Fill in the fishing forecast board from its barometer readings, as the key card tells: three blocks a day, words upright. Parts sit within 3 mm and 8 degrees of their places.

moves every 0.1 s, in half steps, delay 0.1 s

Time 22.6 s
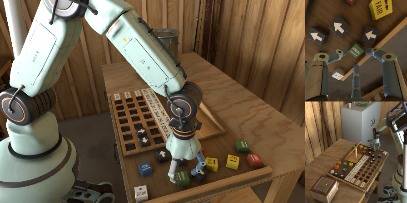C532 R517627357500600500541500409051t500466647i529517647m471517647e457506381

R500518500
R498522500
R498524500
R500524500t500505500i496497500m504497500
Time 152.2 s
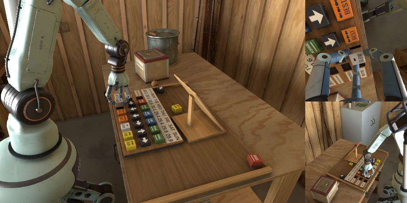C532 R457625459492600498413494550039t500472646i525514646m477513647e431495414

hold
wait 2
R500504502500498500500
R501510504
R500512502
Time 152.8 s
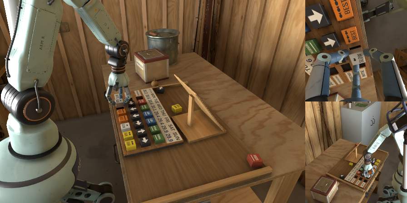C532 R457626459492600498413494549039t500472646i525514646m477513647e432495415

R500514500
R500514500i496498499m504496498
R500514500
R500512500
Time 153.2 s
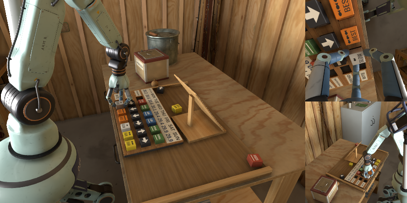C532 R457629459492600498413494549039t500472646i525514646m477513647e433497417

R500510500i497499499m503498499
R500508500t500501500i499499500m501499500
Rt500499500i501500500m499501500
Rt500497500i503501500m497502500
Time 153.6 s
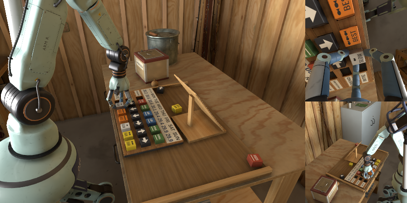C532 R457631459492600498413494549040t500471647i525514646m476513647e435498418

hold
Ri502501500
Rm498501500
hold
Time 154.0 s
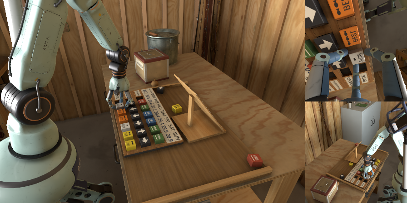C532 R457631459492600498413494549045t500469647i527515646m474515647e435498418

Ri500501500m499501500
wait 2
R504480499
R509460494
R528454470
R550462444t500498500i502501500m498501500
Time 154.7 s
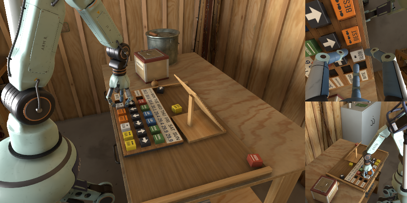C532 R458627459492600498413494549047t500468647i527516647m473516647e433496416

R564476426
R568492417t500498500
R570500412
R570500412
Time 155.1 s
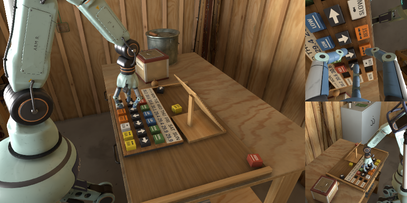C532 R468621447491600499413493549050t500467647i529517647m471517647e432494407

R570500412498502499500
R571500414498506499500
R570502412497520497500
R570502412497536495500
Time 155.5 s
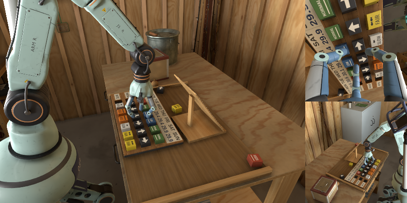C532 R485621425491600499414493551051t500466647i529517647m471517647e436495403

R572502411495546495500
R571502414495552495500
R570502412495554495500
R570502412497554495500
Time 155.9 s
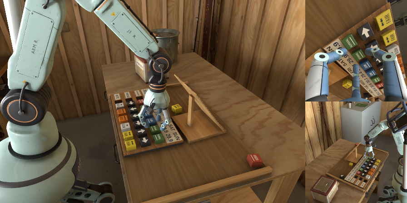C532 R501621406494600499434497575051t500466647i529517647m471517647e443497399

R570500412497554495500
R571500414497554495500
R574502419497554495500
R580502424499554496500
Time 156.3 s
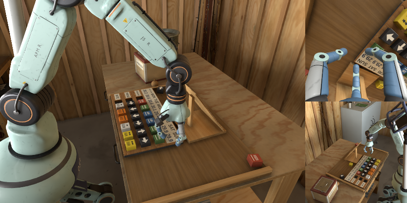C532 R514621389496600499465499593051t500466647i529517647m471517647e452502393

R588500440499552496500
R598500456499552494500
R606502479499552494500
R610502495499554496500
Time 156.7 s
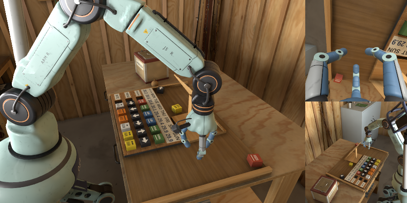C532 R532621375498600500504500600051t500466647i529517647m471517647e464512387

R612502502501554496500
R612500502500552494500
R608502503501548496500
R602506505501542496500
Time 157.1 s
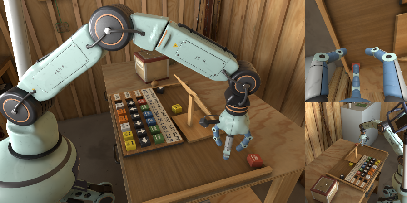C532 R559621373501600500548500588051t500466647i529517647m471517647e478528385

R586512505501530496500
R563516503501514496500
R540522502
R523524502500502498500
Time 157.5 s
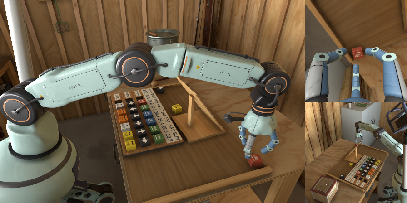C532 R577623373503600500567498575051t500466647i529517647m471517647e490553383

R511516501
R504508499
hold
hold
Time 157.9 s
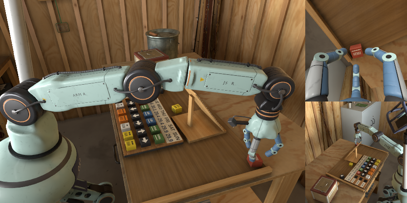C532 R580627373503600499567498574051t500466647i529517647m471517647e492563383

hold
R500506500
R500512498
R501518498
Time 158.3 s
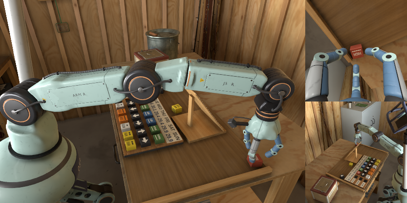C532 R580628373503600499567498574051t500466647i529517647m471517647e492563383

R501522498
R501524498
R502520500t500505500i496498500m505497500
R500514500
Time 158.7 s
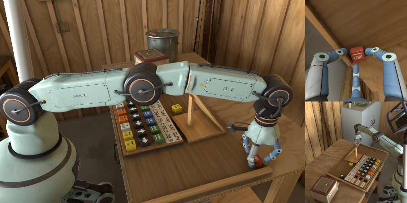C532 R581633373503600499567498574051t500466647i529517647m471517647e492565383

R500508500t500505500i496498500
R500504500t500505500i496497500m505497500
Rt500505500i496497500m505497500
Rt500501500i499499500m502499500
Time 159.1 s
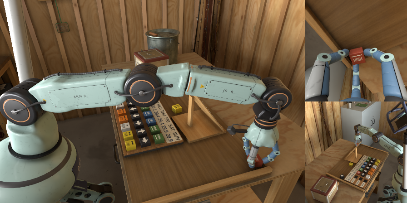C532 R581634373504600499567498574040t500472647i525515647m476514647e492565383

Rt500504499i495497498m505497498
R500498500t500504498
R500482500t500504498
R496460499
R479436499
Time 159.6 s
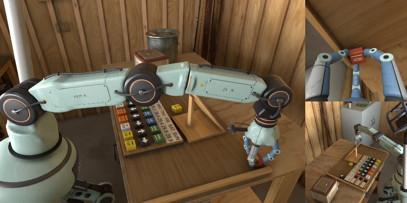C532 R581632373503600499567498574039t500472647i525514647m476514647e492565383

R458426496
R430444493
R409470492500498502500
R397488491500496502500
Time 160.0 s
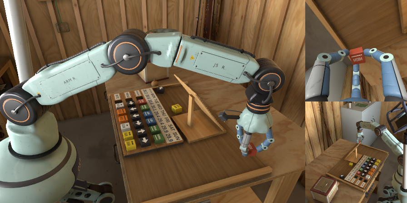C532 R569619372504600500567498574039t500472646i525514647m476514647e485541384

R392498490500496502500
R386502490500496502500
R388502489500496502500
R388502489500496502500
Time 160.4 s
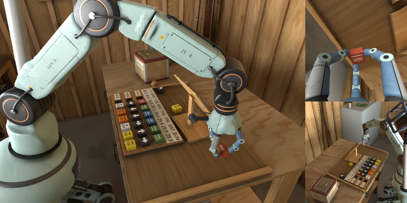C532 R546618370505600500565497576039t500472646i525514647m476514647e470518385

R388500491499496502500
R391500503499496502500
R393500517500496502500
R408500544501494504500
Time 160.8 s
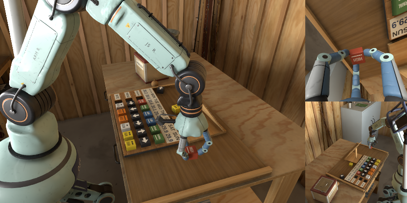C532 R522618370505600500562497578039t500472646i525514647m476514647e454504386

R428500572
R447502592500496502500
R460500601500496502500
R465500606500494502500
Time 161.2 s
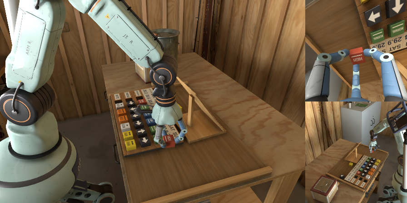C532 R507618386504600500559498580039t500472646i525514647m476514647e443497392

R467500605
R467500605502496501500
R467498605502494501500
R467500605
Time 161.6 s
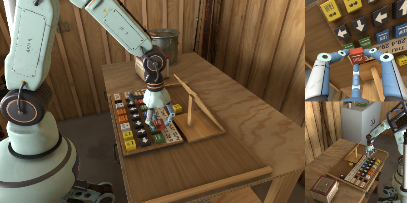C532 R500618409504600500557498582039t500472646i525514647m476514647e437495398

R468500607500496502500
R468500607500496500500
R467500605502496500500
R467500605502494501500
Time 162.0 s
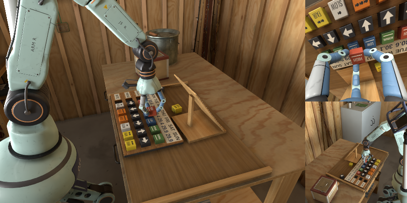C532 R494618429504600499554499584039t500472646i525514647m476514647e435494404

R467500605
R467500605502496501500
R467500605502496501500
R468500603502496501500
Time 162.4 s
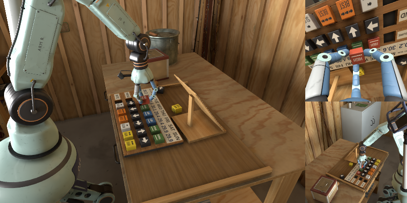C532 R486618455503600500551498586039t500472646i525514647m476514647e436496411

R471504598502496500500
R474508583
R479512565
R488518542
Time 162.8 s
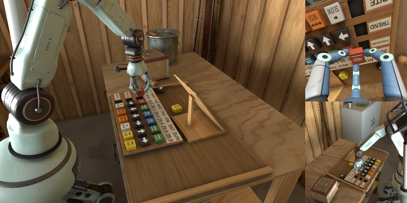C532 R479619474504600500549498587039t500472646i525514647m476514647e437500420

R494522524
R499520511
R500514502
R500508500
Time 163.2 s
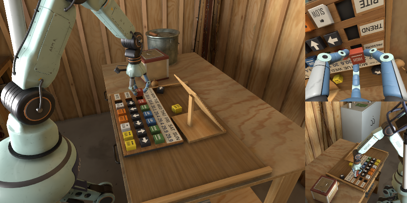C532 R478624479504600501549498587039t500472646i525514647m476514647e439502426

R500504500
hold
hold
hold
R502506500500498500500
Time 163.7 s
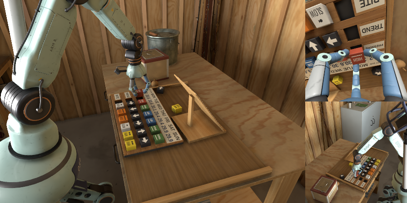C532 R478625479504600501549497587039t500472646i525514647m476514647e440503426

R502512500
R500516500
R500516500
R500518500
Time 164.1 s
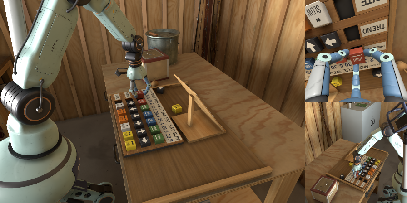C532 R478627479503600501548498588039t500472646i525514647m476514647e440504427

R500518500
R500514500
R500512500t500502500i497497499m503497499
R500508500t500501500i499499500m501499500
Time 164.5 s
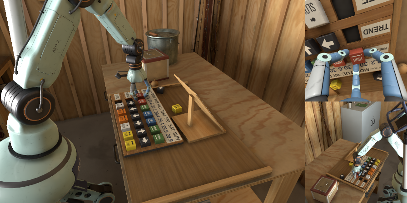C532 R478631479503600501548498587039t500472646i525514647m476514647e442505429

R500504500t500499500i501501500m499501500
Rt500497500i503502500m497502500
Rm497502500
hold
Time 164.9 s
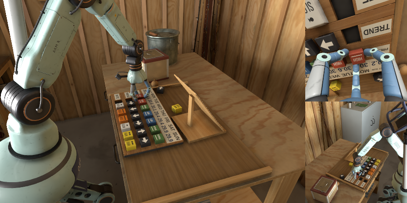C532 R478631479504600501548497587043t500470647i526515647m475514647e442506429

Rm498501500
R500498500
R500480500
R505462505500498500500
R527458524499488502500
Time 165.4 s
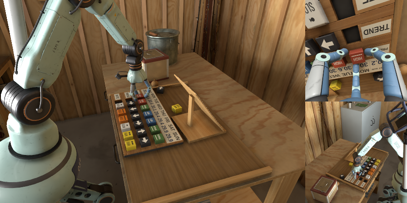C532 R478630479504600501548498588047t500469647i528516647m472516647e442505428

R553464546499476502500t500497500i502501500m498501500
R568480557499468502500
R572492562499464502500
R571500560500464502500
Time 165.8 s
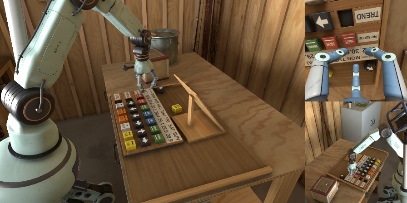C532 R488622487502600500534499594050t500467647i529517647m471516647e445508431

R569504559500466502500
R560508551500470500500
R547512540500478500500
R530518528502488500500
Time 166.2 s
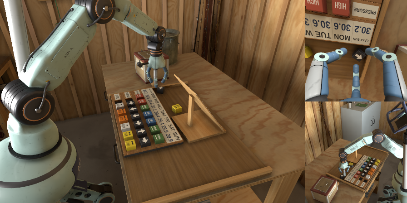C532 R503623500500600500509500600052t500466647i530517647m470517647e453521441

R517520516
R508514506
R502506501
hold
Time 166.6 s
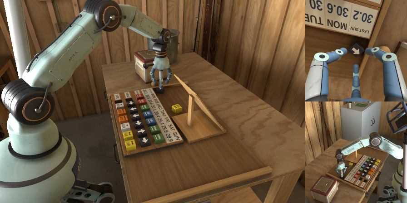C532 R507627504499600500504500600052t500466647i530517647m470517647e456527444

R500500500
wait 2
R500506500
R502512500500498500500
R502520500
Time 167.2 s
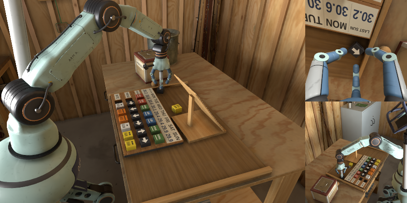C532 R508628504500600500504500600052t500466647i530517647m470517647e456528444

R502524500
R500526500
R500524500t500506500i495497500m505497500
R500516500
